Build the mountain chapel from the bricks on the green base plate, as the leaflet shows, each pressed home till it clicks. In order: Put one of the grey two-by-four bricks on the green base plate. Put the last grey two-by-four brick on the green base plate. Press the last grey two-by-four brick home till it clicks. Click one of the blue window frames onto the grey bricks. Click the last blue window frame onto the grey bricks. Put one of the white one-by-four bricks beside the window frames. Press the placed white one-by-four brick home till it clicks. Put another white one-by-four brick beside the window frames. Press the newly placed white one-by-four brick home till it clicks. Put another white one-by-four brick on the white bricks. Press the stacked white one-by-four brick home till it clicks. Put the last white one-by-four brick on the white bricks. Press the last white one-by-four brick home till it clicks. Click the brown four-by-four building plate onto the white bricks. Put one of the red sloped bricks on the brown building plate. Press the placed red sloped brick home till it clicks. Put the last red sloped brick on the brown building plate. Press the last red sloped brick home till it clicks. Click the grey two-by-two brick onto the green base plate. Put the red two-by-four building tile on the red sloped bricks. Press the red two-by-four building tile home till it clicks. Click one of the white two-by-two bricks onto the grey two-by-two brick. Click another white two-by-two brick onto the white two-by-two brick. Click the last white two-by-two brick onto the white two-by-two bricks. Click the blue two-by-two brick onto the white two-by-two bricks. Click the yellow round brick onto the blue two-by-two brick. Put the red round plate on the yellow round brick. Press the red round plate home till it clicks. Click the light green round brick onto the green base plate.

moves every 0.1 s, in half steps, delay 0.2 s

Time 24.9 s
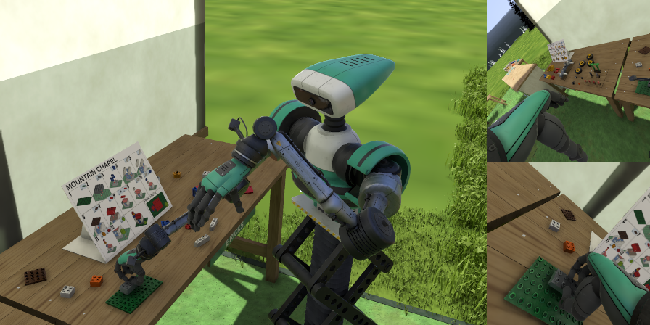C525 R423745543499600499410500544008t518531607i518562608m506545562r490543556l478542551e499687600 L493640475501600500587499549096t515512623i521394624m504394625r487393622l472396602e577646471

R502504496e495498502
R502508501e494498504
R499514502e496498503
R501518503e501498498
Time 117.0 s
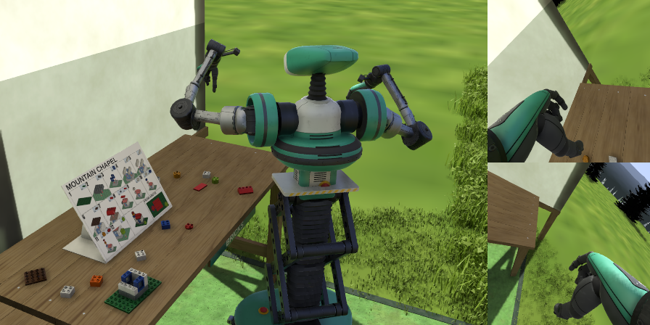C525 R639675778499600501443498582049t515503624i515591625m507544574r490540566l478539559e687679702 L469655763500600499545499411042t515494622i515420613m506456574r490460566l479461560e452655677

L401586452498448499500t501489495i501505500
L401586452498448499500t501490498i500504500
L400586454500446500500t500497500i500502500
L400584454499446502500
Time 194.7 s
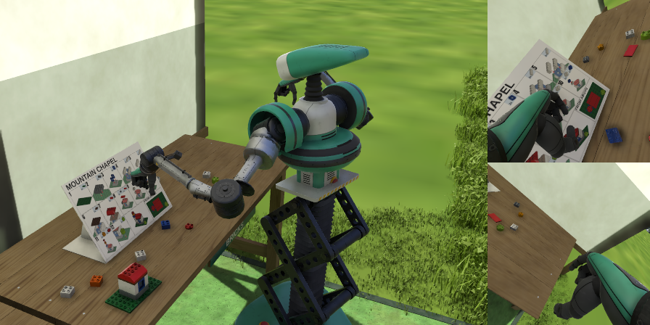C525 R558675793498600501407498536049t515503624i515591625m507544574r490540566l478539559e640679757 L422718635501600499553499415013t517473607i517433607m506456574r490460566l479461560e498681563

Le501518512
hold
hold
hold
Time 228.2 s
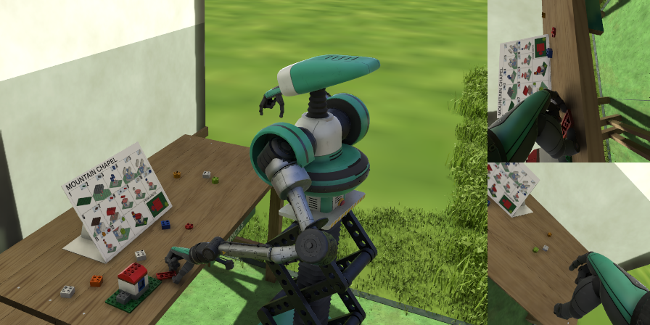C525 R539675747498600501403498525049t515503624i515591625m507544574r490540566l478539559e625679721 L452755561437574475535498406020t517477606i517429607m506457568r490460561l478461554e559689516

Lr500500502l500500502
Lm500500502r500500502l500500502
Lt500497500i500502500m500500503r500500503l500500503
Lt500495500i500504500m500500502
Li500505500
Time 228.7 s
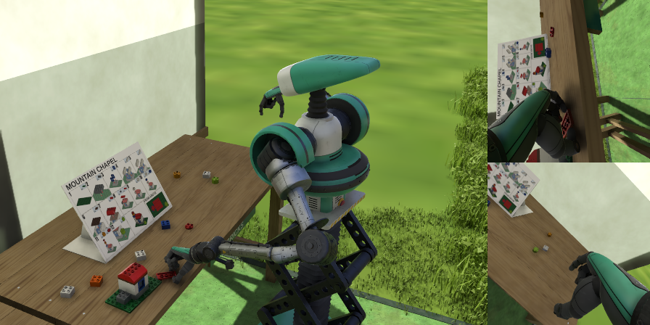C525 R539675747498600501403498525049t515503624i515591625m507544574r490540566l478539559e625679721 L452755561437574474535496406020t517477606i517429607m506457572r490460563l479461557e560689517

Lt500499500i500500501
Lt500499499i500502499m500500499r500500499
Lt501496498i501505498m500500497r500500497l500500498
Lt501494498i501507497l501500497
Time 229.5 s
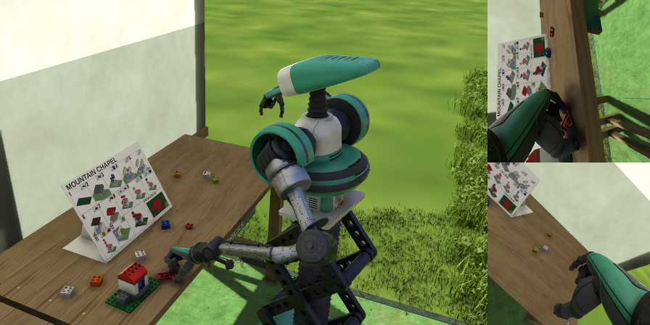C525 R539675747498600500403498525049t515503624i515591625m507544574r490540566l478539559e625679721 L452755561437574474535496406015t517475606i517432607m506457571r490459563l479461557e560689517

Lm500500497r499500497l500500498
Lr499499498
Lm500499498l500499499
hold
hold
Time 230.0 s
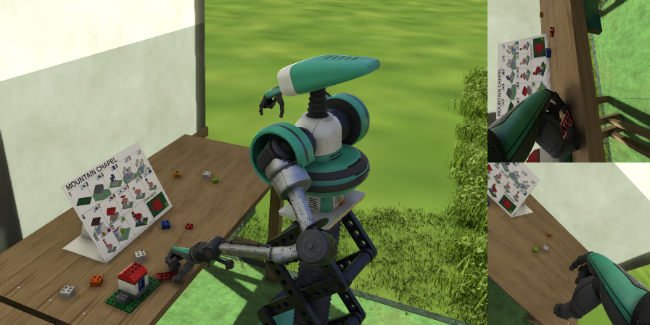C525 R539675747498600500403498525049t515503624i515591625m507544574r490540566l478539559e625679721 L452755561437573474535496406016t517474606i517432607m506456566r490459559l479460553e560689517

hold
L500498500
L500488500
L499476502501500498500
L500474509510496489500
L503478517519492478500
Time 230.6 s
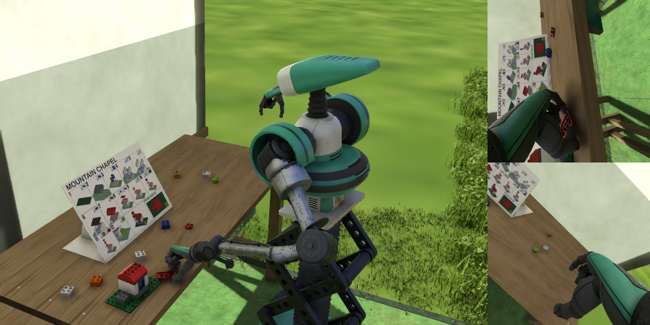C525 R539675747498600500403498525049t515503624i515591625m507544574r490540566l478539559e625679721 L452754561437574474535496406016t517474606i517432607m506456565r490459559l479460553e560689517

L505474527526490468500
L504468533531488464500
L505470536534486461500
L506474538539484456500
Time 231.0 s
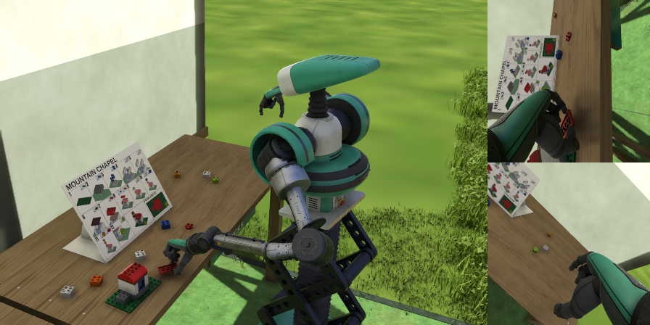C525 R539675747498600500403498525049t515503624i515591625m507544574r490540566l478539559e625679721 L453748565452586482540503408016t517474606i517432607m506456565r490459559l479460553e557687514

L505478540542484454500
L506480543545484453500
L508482544546482451500e467522509
L507484546547482449500e469528514
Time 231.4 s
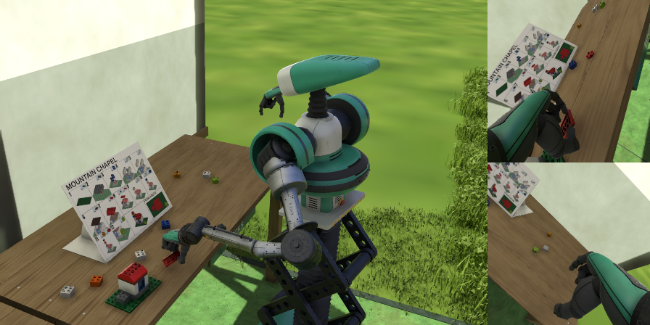C525 R539675747498600500403498525049t515503624i515591625m507544574r490540566l478539559e625679721 L455744573478598500551512415016t517474606i517432607m506456565r490459559l479460553e549688512

L507488546547482447500
L507492546547484449500
L509496546547484449500
L508500544544482450500
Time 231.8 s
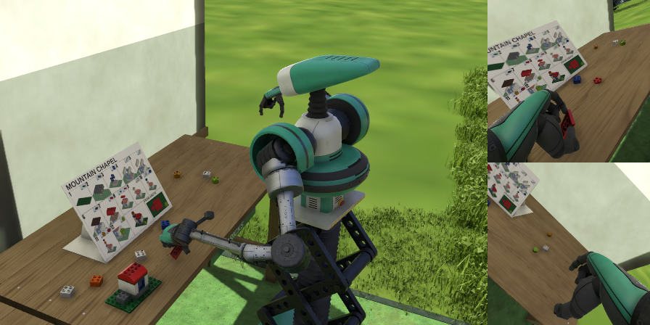C525 R539675747498600500403498525049t515503624i515591625m507544574r490540566l478539559e625679721 L458741585515592536569516429016t517474606i517432607m506456565r490459559l479460553e542693514

L509506542542482454500
L510510540541484455500
L509514537538486458500
L506514534533488463500
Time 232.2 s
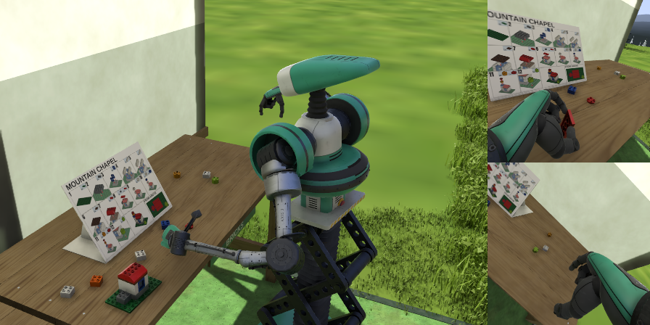C525 R539675747498600501403498525049t515503624i515591625m507544574r490540566l478539559e625679721 L461740595537568564582510443016t517474606i517432607m506456565r490459559l479460553e539700520

L506516529528488469500
L506516525524490474500
L504510515515494483500
hold
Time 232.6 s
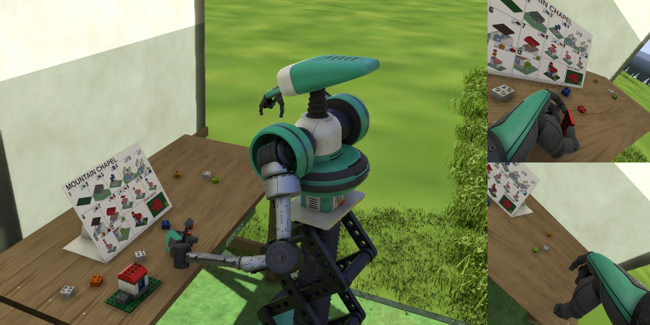C525 R539675747498600501403498525049t515503624i515591625m507544574r490540566l478539559e625679721 L463742602544543579587501451016t517474606i517432607m506456565r490459559l479460553e540706527

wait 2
L500504500
L500506500
L500506500
L499504497
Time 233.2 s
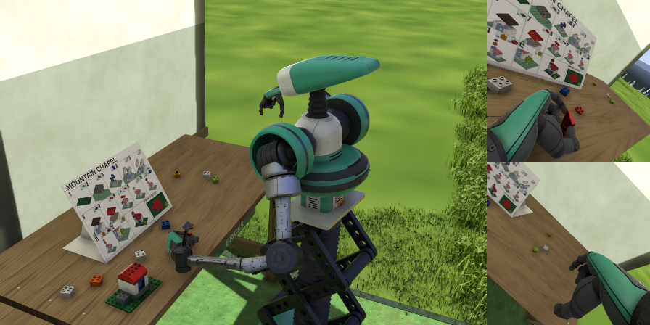C525 R539675747498600501403498525049t515503624i515591625m507544574r490540566l478539559e625679721 L463743604545534583588498453016t517474606i517432607m506456565r490459559l479460553e540708529

L498502495
L496502494
L495504491497500501500
L494504490494500504500
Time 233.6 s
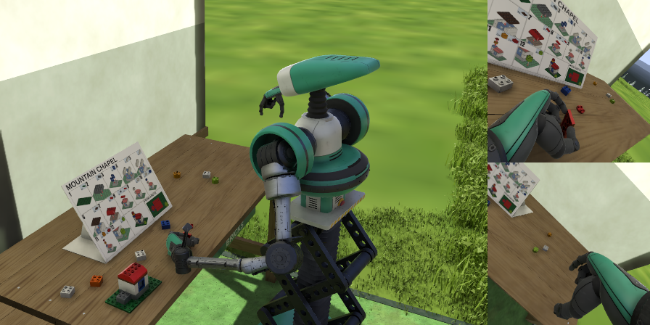C525 R539675747498600500403498525049t515503624i515591625m507544574r490540566l478539559e625679721 L463744604545534583588498453016t517474606i517432607m506456565r490459559l479460553e540708530

L494506488485500508500
L494506488477500511500
L497504492482500509500
L499502497491500505500
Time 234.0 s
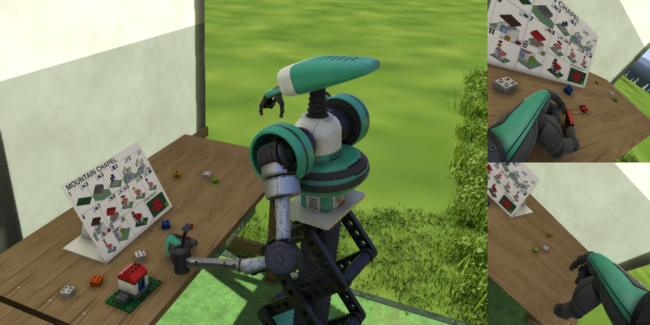C525 R539675747498600500403498525049t515503624i515591625m507544574r490540566l478539559e625679721 L462745602544540581588498453016t517474606i517432607m506456565r490459559l479460553e539707528

hold
L500500500
L500500500497500501500t500496499i501504499r500499499l500499499
L498504495480500510500m500500499
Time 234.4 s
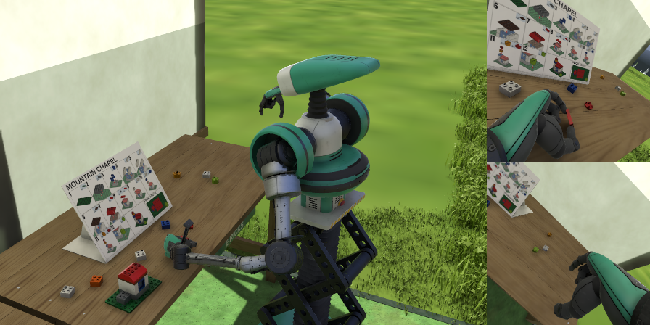C525 R539675747498600500403498525049t515503624i515591625m507544574r490540566l478539559e625679721 L461746600542548577588498453016t517474606i517432607m506456565r490459559l479460553e539705526

L495510491459500520500i501505499r500499498
L496514489445500527500m500500499l500500499
L495514491441500530500t500496499i500504499m500500499
L495512491441500531500t500496499i500503499r500499499
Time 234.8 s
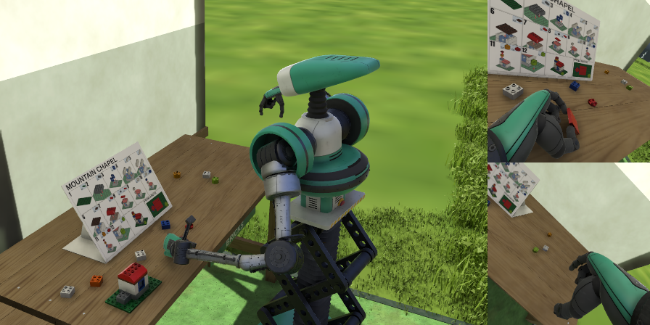C525 R539675747498600500403498525049t515503624i515591625m507544574r490540566l478539559e625679721 L461748599538561569589497454012t517472606i518435607m506456564r490458558l478459552e539702523

L496510494449500527500t500500501i499499501m500501510r500502509l501502508
L497506496473500516500t500501501i500501501
Lt500502502i499498502
Li500499501
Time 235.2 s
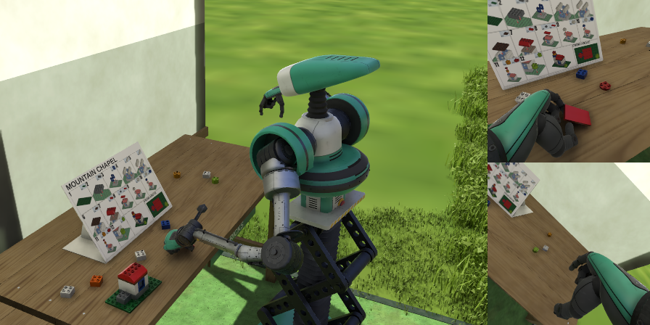C525 R539675747498600501403498525049t515503624i515591625m507544574r490540566l478539559e625679721 L459752596523589539589497455006t517468605i518438606m506456566r490458558l478460553e537696516

Lr500500501
hold
L498500499t500504500i499496500
L494500495t500509500i499491500
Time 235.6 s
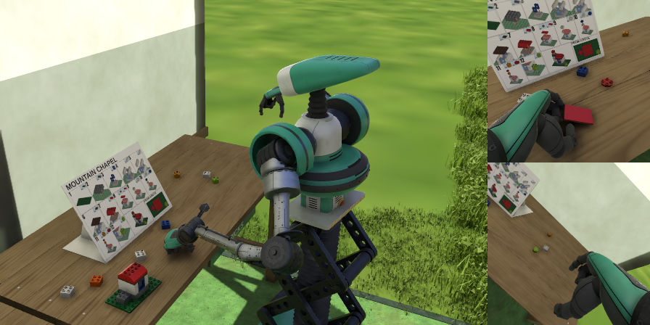C525 R539675747498600501403498525049t515503624i515591625m507544574r490540566l478539559e625679721 L459752596521591536589497455008t517470607i518436608m506457574r490460566l479461560e537696516

L487498489t499510501i498490500
L481498484i499493500
L479500483t500503500
L481498484t500501499
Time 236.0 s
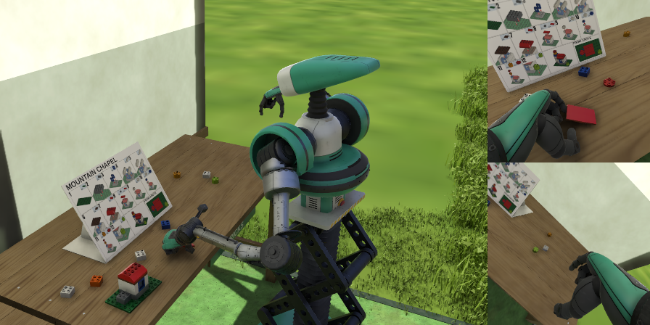C525 R539675747498600500403498525049t515503624i515591625m507544574r490540566l478539559e625679721 L457752594521591536589498455022t517479607i516427608m506457574r490460566l479461560e536696516

L485498486
L491498491
hold
hold
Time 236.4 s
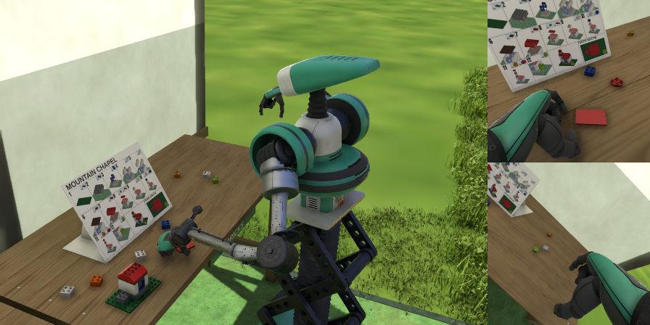C525 R539675747498600500403498525049t515503624i515591625m507544574r490540566l478539559e625679721 L453752591521591536589497455024t517480607i516425608m506457574r490460566l479461560e533695515

L501474503495504502500
L504446506488512506500
L510422520477528516500
L519424534468540525500
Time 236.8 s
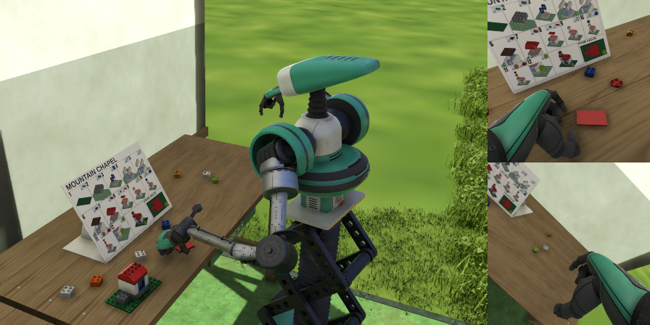C525 R539675747498600500403498525049t515503624i515591625m507544574r490540566l478539559e625679721 L453748591521592533588497453024t517480607i516425608m506457574r490460566l479461560e533695515

L528468549463546531500
L533524551467546531500
L525554536478532523500
L512556517489518513500
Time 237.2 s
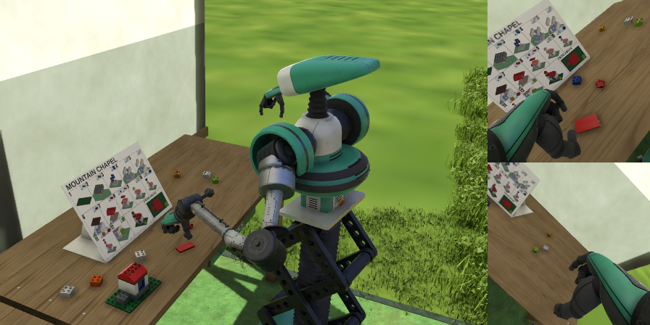C525 R539675747498600501403498525049t515503624i515591625m507544574r490540566l478539559e625679721 L456738597511599511575499434025t517480607i516425608m506457574r490460566l479461560e524689512

L503536504
L500514500499502502500
hold
hold
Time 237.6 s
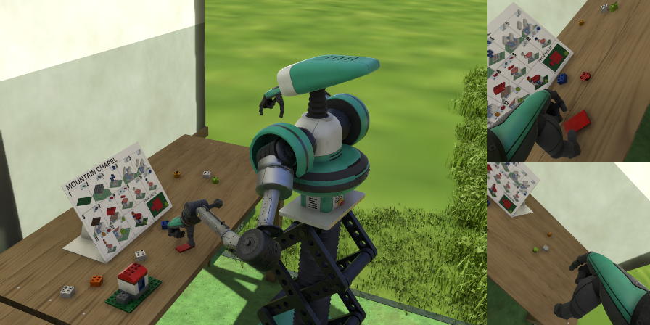C525 R539675747498600501403498525049t515503624i515591625m507544574r490540566l478539559e625679721 L459748601501600499563499423025t517480607i516425608m506457574r490460566l479461560e520690513

hold
hold
L499510497
L499522497
L498528499
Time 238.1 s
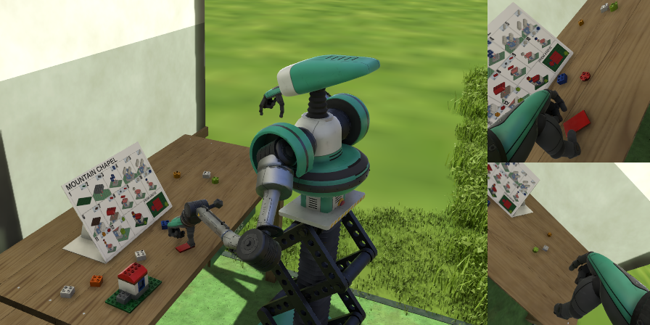C525 R539675747498600500403498525049t515503624i515591625m507544574r490540566l478539559e625679721 L459748601501600499563499423025t517480607i516425608m506457574r490460566l479461560e520690513

L499528502
L500522500
L500516500t500498500i500503500
L500508500t501492500i501509500
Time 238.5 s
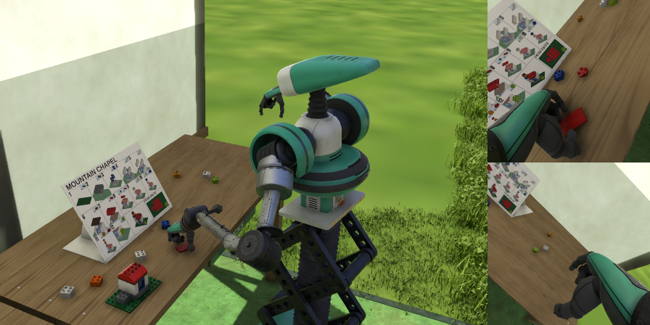C525 R539675747498600500403498525049t515503624i515591625m507544574r490540566l478539559e625679721 L459753601501600499563499423025t517480607i516425608m506457574r490460566l479461560e521691514

L500504500t501493500i501504500
L500502500t500497499i500503499m500500499r500500499l500500499
Lt500496498i501504497m500500497r500500497l500500497
Lt500495498i501507497l501500497
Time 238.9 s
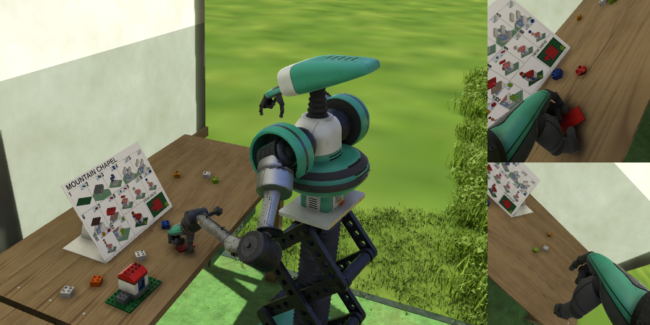C525 R539675747498600500403498525049t515503624i515591625m507544574r490540566l478539559e625679721 L459756601501600499563499423016t517475607i517431608m506457574r490460566l479461560e521692514

Lm500500497r500500497
Lt500493498i501507498m500500497r500500497l501499498
Lm500500497l501500498
Li501508498m500500497r500500497l500500498
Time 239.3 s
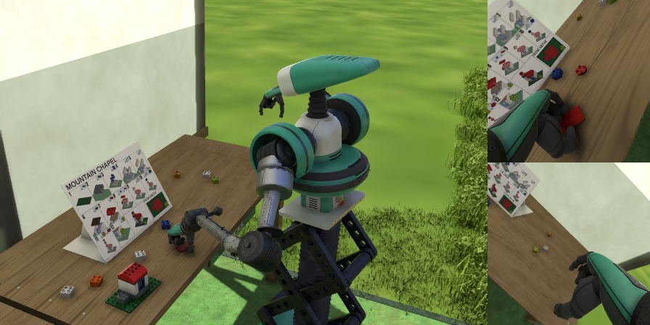C525 R539675747498600500403498525049t515503624i515591625m507544574r490540566l478539559e625679721 L459756601501600499563499423015t517474606i517432607m506456570r490460563l479461557e521692514

Lm500500497l500500498
L501496498m500500497r500499497l500500498
L499476497
L496450494500498500500m500499497r500499498l500499498
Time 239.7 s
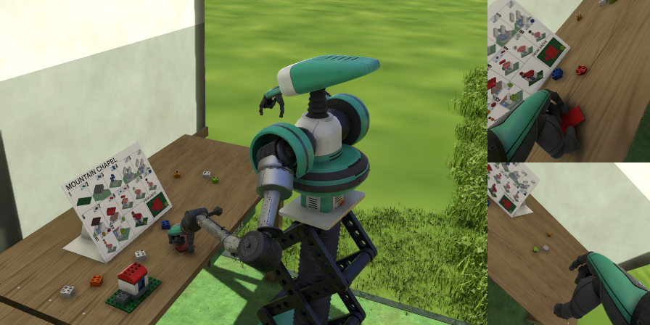C525 R539675747498600500403498525049t515503624i515591625m507544574r490540566l478539559e625679721 L459756601501600499563499423015t517474606i517432607m506456567r490460560l479460554e521692514

L485428475500494500500
L474418452500488500500
L462422426500484500500t501492497m500499499r499499499l500499499
L453434409500480500500
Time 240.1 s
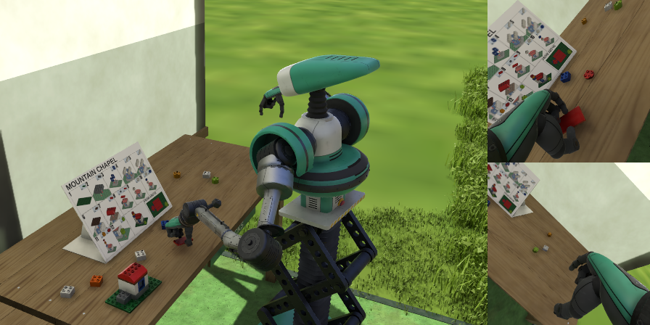C525 R539675747498600500403498525049t515503624i515591625m507544574r490540566l478539559e625679721 L458747599501600499565499424016t517474606i517432608m506456563r490459557l479459552e521689512

L445450396500478500500
L442462390500478500500r500499499
L440468389500478500500
L440472389500476500500
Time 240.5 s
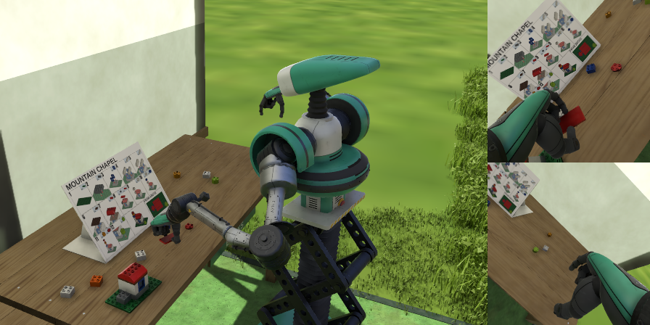C525 R539675747498600500403498525049t515503624i515591625m507544574r490540566l478539559e625679721 L448733581501600500574499433016t517474606i517432608m506455563r490458556l478458551e527684508

L443476388498476499500e500490496
L442478390498478499500e492488494
L445488396500484500500e487490496
L452502410500488500500
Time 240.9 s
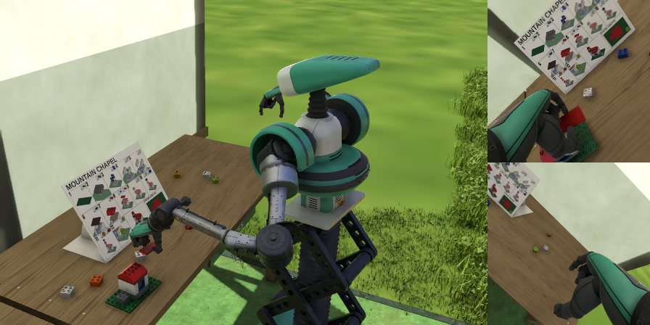C525 R539675747498600500403498525049t515503624i515591625m507544574r490540566l478539559e625679721 L435727556501600500585499448016t517474606i517432608m506455563r490457556l478458551e530683507

L468522442500492500500
L486534473
L496526494497498501500
L500510500
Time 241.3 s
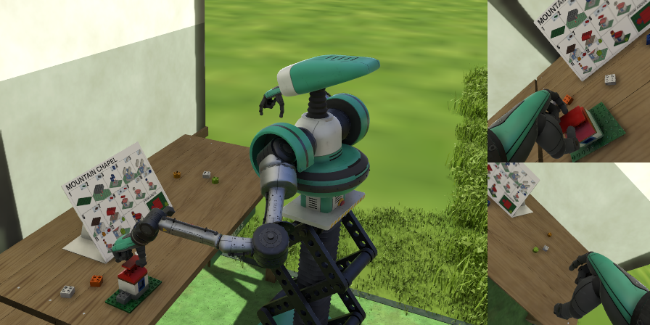C525 R539675747498600500403498525049t515503624i515591625m507544574r490540566l478539559e625679721 L427727541502600501589499454016t517474606i517432608m506455563r490457556l478458551e527682507

hold
hold
L500504500506502501500
L500506500512504499500
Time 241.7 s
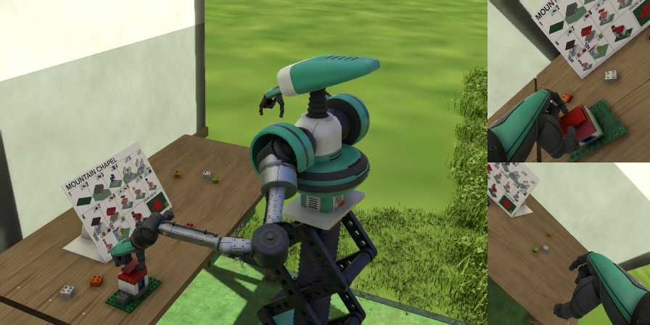C525 R539675747498600500403498525049t515503624i515591625m507544574r490540566l478539559e625679721 L426731540501600500589499455016t517474606i517432608m506455563r490457556l478458551e527682507

L500508500509504500500
L500508500504502500500
L500506500
L500504500t500494498i501506498
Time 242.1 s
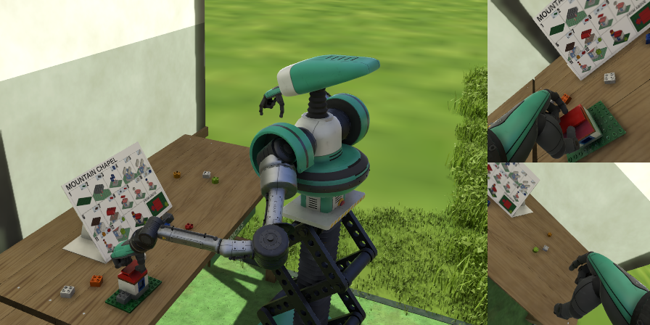C525 R539675747498600501403498525049t515503624i515591625m507544574r490540566l478539559e625679721 L426732540502600505588501453016t517474606i517432608m506455563r490457556l478458551e528683508

Lt500498499i500502499
L500502500t500501500i500499500
Lt500502500
L500498500t500503500i500498500
L500488500t500503500i500497500
L502476501t499505500i499494500m500501502r500501501l500501501
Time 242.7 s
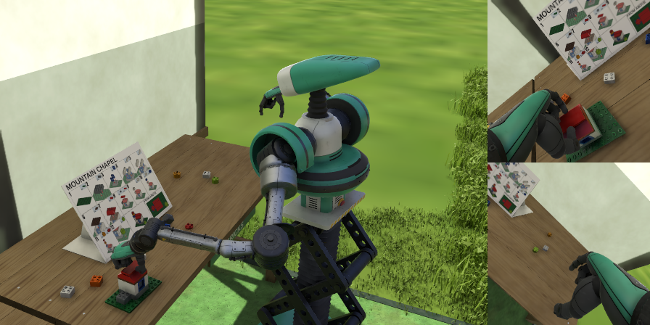C525 R539675747498600500403498525049t515503624i515591625m507544574r490540566l478539559e625679721 L426733540502600506588501453018t517476606i517431608m506455563r490457556l478458551e528684508

L505460498499500497500t498510504i498490503m500501505r500503503
L512450494499500493500t498514511i498486511m500500506r500502506l501502505
L518462491499500488500t499514516i499485517m500500506l501501504
L522486486499500484500t501510513m500500506l501502504
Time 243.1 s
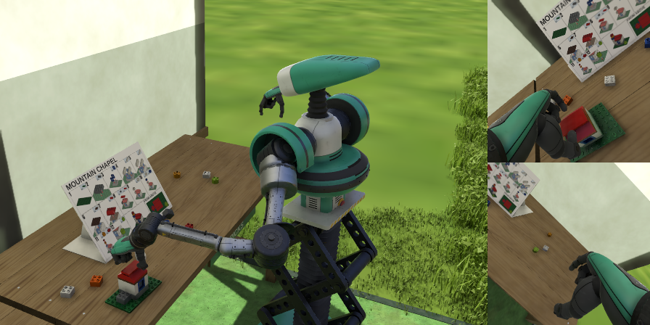C525 R539675747498600500403498525049t515503624i515591625m507544574r490540566l478539559e625679721 L427727540503600505588500453030t516484608i516422610m506456566r490460558l478459552e528683507

L525498485498500481500t500504507m500501505r500500502l501501503
L525500485498500481500t500500502r500500502
L524500487497502483500t501501501r500500502l500500502
L521500488498502486500m500500501r500500502
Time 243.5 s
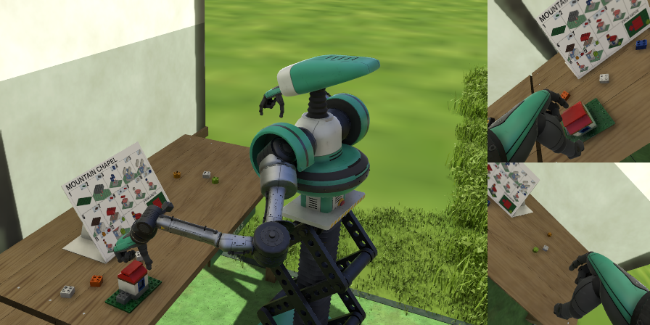C525 R539675747498600500403498525049t515503624i515591625m507544574r490540566l478539559e625679721 L431723538512599505588492453049t516496623i515409625m506456572r490460562l479462557e527680506

L512504493t499501500r500500502e498508504
L505510498t498500500l500499501e500518509
L503516499e500518509
L502520496
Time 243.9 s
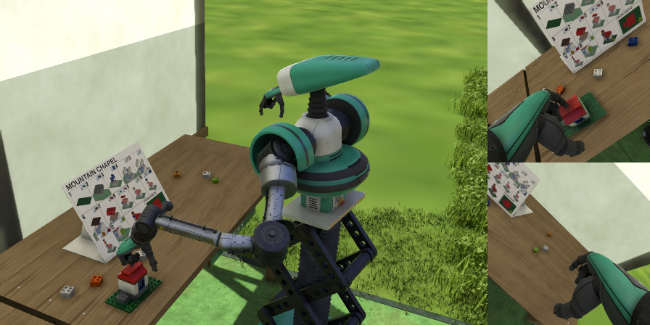C525 R539675747498600500403498525049t515503624i515591625m507544574r490540566l478539559e625679721 L436723535521598503586483453049t517497624i515410626m506456574r490460565l479462559e527679505

L504524497
L504530495
L505536494
L506538492
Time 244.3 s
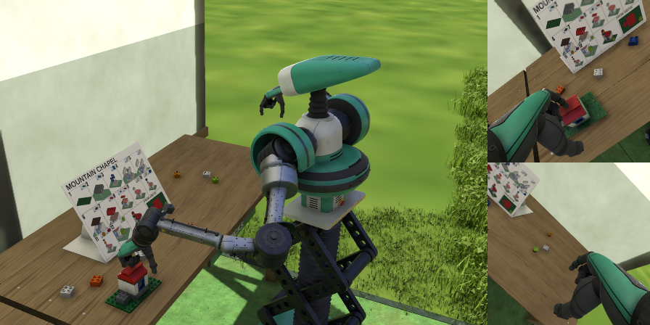C525 R540675747498600500403498525049t515503624i515591625m507544574r490540566l478539559e625679721 L436725535519598504587485453049t515496624i515410625m506456574r490460566l478461559e528682507

L506536492
L505536494
hold
hold
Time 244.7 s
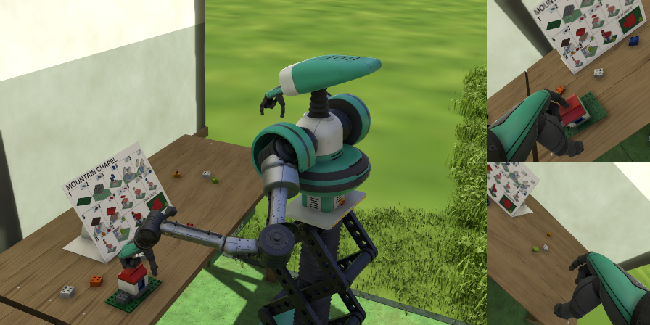C525 R540675747498600500403498525049t515503624i515591625m507544574r490540566l478539559e625679721 L436726535516599505587488452049t515496624i515409625m506456574r490460566l478461559e529683507

L502524496
L501512498i499500501
L497502501
L497494501
L497484501
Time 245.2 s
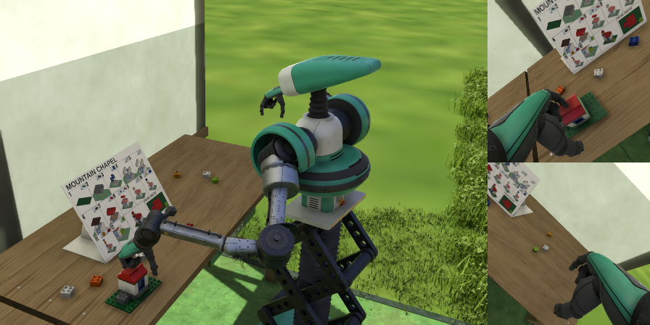C525 R540675747498600500403498525049t515503624i515591625m507544574r490540566l478539559e625680721 L436726535517598505587487453049t515496624i515409625m506456574r490460566l478461559e529683507

L499472506
L493472532498506499500
L483480563498514504500t500499499
L475500590498526508500t501495494i501505492
